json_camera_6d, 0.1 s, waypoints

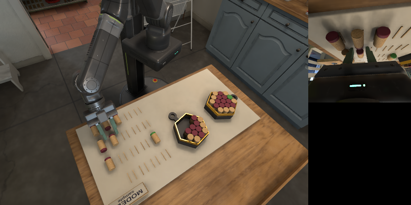R -172 122 634, 27 87 42, 85 -42 32, 36. Base. Camera 632, 4 -56 -83
{"arm": {"position": [-0.172, 0.122, 0.634], "rotation": [-0.454, -0.267, 0.850, 0.850, -0.415, 0.324], "gripper": 0.036}, "base": [0.000, 0.000, 0.000]}

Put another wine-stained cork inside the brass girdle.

{"arm": {"position": [-0.172, 0.122, 0.633], "rotation": [-0.454, -0.267, 0.850, 0.850, -0.416, 0.324], "gripper": 0.000}, "base": [0.000, 0.000, 0.000]}
